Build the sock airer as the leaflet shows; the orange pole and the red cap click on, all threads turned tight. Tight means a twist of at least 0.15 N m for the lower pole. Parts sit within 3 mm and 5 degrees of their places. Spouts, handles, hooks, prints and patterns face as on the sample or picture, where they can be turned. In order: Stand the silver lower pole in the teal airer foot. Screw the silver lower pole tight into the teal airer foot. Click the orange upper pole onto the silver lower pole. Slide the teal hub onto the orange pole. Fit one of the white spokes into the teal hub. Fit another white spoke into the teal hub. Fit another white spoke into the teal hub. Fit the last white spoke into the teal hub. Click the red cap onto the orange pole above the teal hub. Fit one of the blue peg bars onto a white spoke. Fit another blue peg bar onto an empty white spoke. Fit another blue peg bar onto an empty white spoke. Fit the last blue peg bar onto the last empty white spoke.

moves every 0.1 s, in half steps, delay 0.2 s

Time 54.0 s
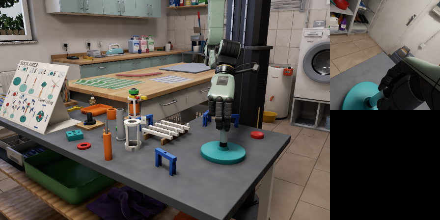C516 R549574455501600500458500409015t519539648i531573650m508572649r486552567e558528569

R501500498502548501500
R501498498502540501500
R501498498502532501500
R501498498500518500500
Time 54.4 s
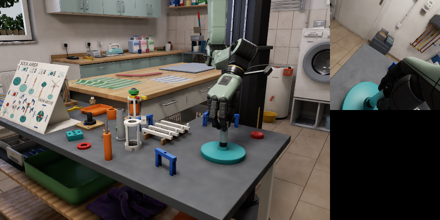C516 R549574455500600499426500433015t519539648i531573650m508572649r486552567e559527563

hold
Rt506526491
hold
R501498498502502501500
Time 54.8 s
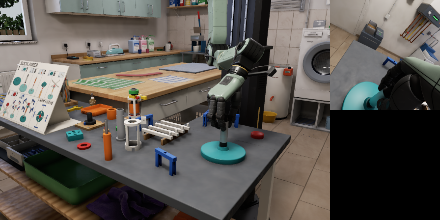C516 R549574455500600499416500445015t519539648i531573650m508572649r486552567e560527560

R501500498502516501500
R501500498500532500500
R501498498500540500500
R501498498500542500500
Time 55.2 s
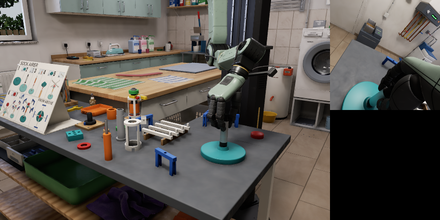C516 R549574455500600500414500449015t519538648i531573650m508572649r486552567e561527558

R501500498500542500500
R500498500502542501500t509526491
R500498500502544501500
R498498499502542501500t511526491m499488495
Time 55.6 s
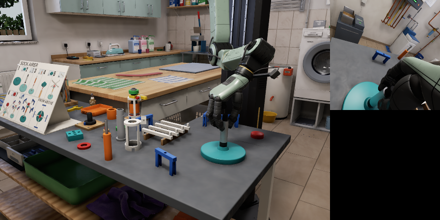C516 R549574454500600499403500478014t516539648i531572649m508573649r486552567e562525550

R498498499502528501500
R500498500500512500500t513526491
hold
hold
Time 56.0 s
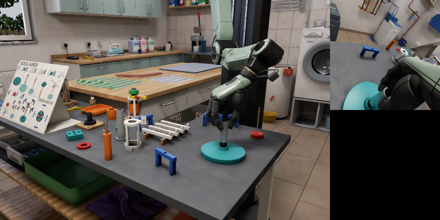C516 R549574454499600500400499505014t515539648i531571649m508573649r486552567e564523542

Rt515526490
hold
hold
hold
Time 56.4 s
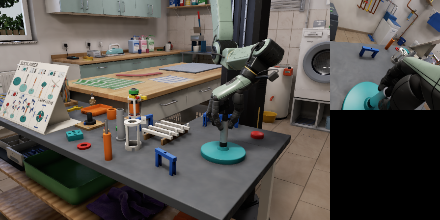C516 R549574454500600500400500506014t515539648i532572649m508573649r486552567e564523542

Rt508516495i498492497m499492497
Rt500503500i500499500m500498500
Rt498500500i500501500m500501500
Rt499500500
Rt500500499i500501499m500501499
Ri500501500
Rt500497499i500504500m500504500
Rt501492500i499510500m500509500r500498505
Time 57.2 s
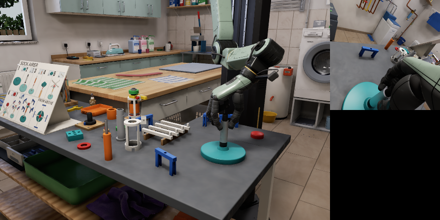C516 R549574454500600500400500506019t516536648i532574649m508575649r486552567e564523541

Rt502492500i499509500r500499506
Rt503495501r500499506
Rm500501501r500499506
Rr500498505
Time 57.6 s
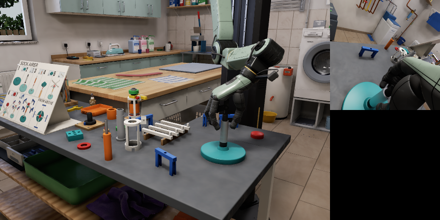C516 R549574454500600500400500506035t518529648i531583649m508583649r486551572e564523541

Rr500498505
hold
hold
R500484500
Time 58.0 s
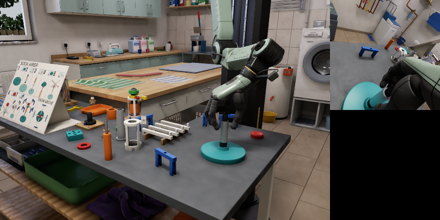C516 R549574454500600500400500506036t519528648i531584649m508584650r486548579e564523541

R500468500500498500500
R500454500
R497446501500496500500t500499500i500502500m500502499
R484448498
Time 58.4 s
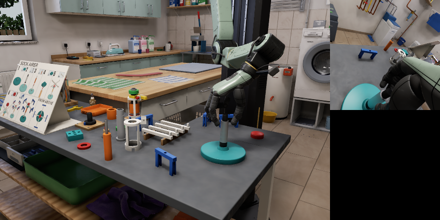C516 R549569454500600500400500505036t519528648i531584649m508584650r486548580e564523541

R465456497502496501500m500502500
R436462493502494501500
R409466492500494500500
R398468492500494500500
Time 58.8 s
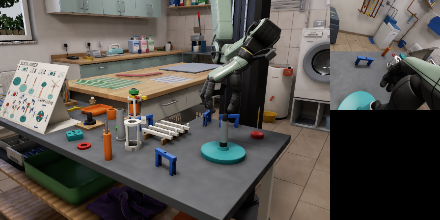C516 R543558454500600500400500502039t519527648i531586649m508586650r486548580e563522540

R397468491500494500500
R397468489500492500500
R397468491499492502500
R398470492499494502500
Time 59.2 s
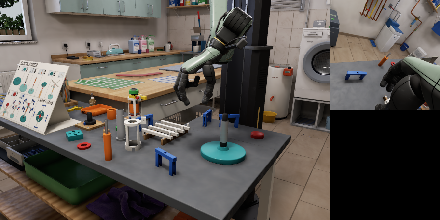C516 R521551452501600500400501497039t519527648i531586649m508586650r486548580e557522538

R397470491499494502500
R397468491499494502500
R397468489499494502500
R397470489499494502500
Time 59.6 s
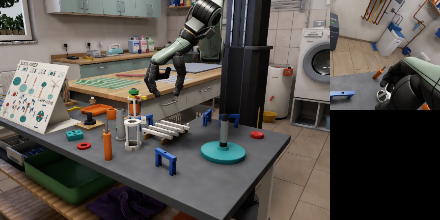C516 R498544450501600501400501492039t519527648i531586649m508586650r486548580e549520534

R397472491499494502500
R397482491499494502500
R397500491497494501500
R405530490497492501500
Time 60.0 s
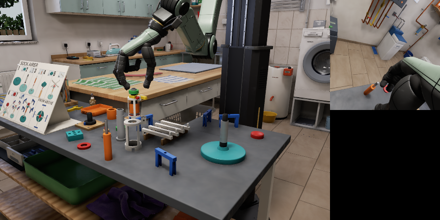C516 R475538448501600501401501487039t519527648i531586649m508586650r486548580e539516528

R420558491499492502500
R446578495499494502500
R473586498497496501500
R492568499497496501500
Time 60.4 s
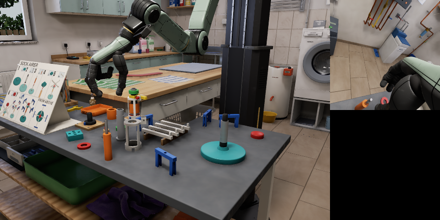C516 R455546446501600501402501481039t519527648i531586649m508586650r486548580e529512526

R500544500
R503522499
R503508499499500502500
hold
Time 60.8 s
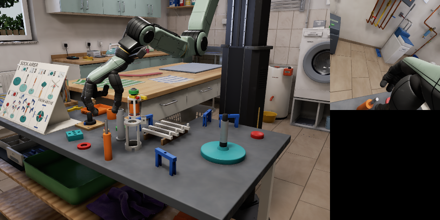C516 R453559446501600500402501479039t519527648i531586649m508586650r486548580e529512528

hold
hold
hold
R500510500
R500522500
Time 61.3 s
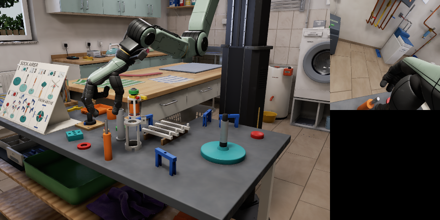C516 R453559446500600500402500479039t519527648i531586649m508586650r486548580e529513528

R500540500
R500554500
R500558500
R500558500
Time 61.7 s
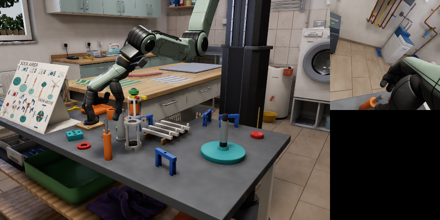C516 R453566446500600500402500479039t519527648i531586649m508586650r486548580e529513528

R500554500
R500544500
R500532500
R499520502
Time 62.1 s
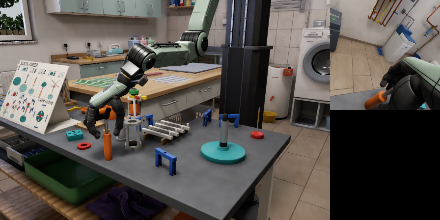C516 R453578446500600500402500479039t519527648i531586649m508586650r486548580e529513528

R499510502
hold
hold
Rt500502500m500498500
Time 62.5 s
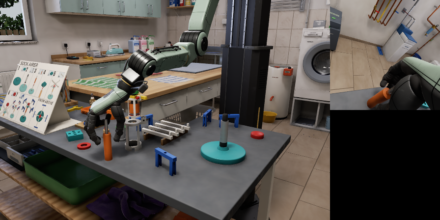C516 R453582446500600500402500479039t519527648i531586649m508586650r486548580e529513528

Rt500505500i500497500m500495500
hold
Rt500504500i500497500m500495500
Rt500503500i500497500m500495500
Rt500503500i500497500m500495500
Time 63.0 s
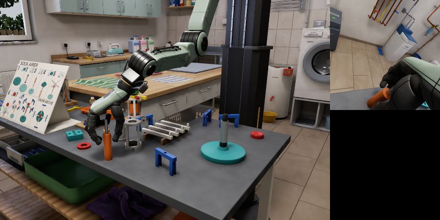C516 R453582446500600500402500479031t519532648i531583649m508581650r486548580e529513528

Rt500503500i500497500m500495500
Rt500504500i500497500m500495500
Rt500504500i500497500m500495500
Rt500501500i500497500m500495500
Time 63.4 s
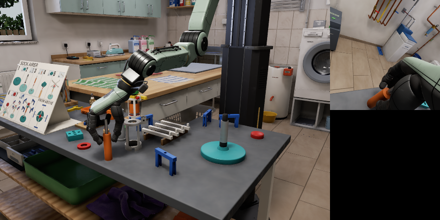C516 R453582446500600500402500479023t519535649i531579649m508575650r486548580e529513528

Rt500499500i500497501m500500499
Ri500497501
Ri500495500
Ri500493500
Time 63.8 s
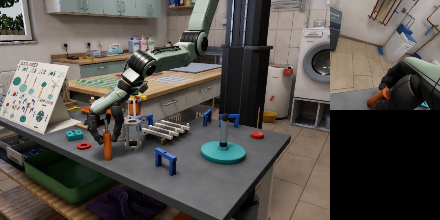C516 R453582446500600500402500479020t519535649i531576650m508573650r486548580e529513528

Rt500502499i500498499
Rt501508498i499498498m500498499r500500499
Rt501514497i499496498m500496499r500500496
Rt502515496i499493498m500495498
